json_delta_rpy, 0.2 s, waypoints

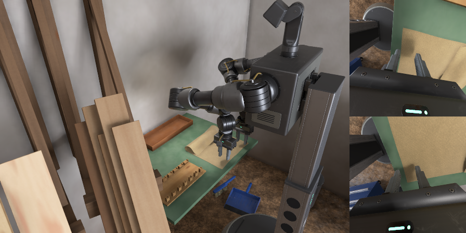R 249 -82 47, 0 0 -100, 100 -8 0, 37. L 263 94 47, 0 1 -100, 100 -7 0, 37. Base. Camera -264 1115 963, 55 -66 -51, -78 -62 -5

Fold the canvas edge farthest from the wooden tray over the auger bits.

{"right": {"position": {"x": 5.9, "y": -0.9, "z": -19.1}}, "left": {"position": {"x": 3.0, "y": 0.2, "z": -18.1}}, "base": {"forward": -0.1, "left": 0.0, "turn_left": 0.0}}
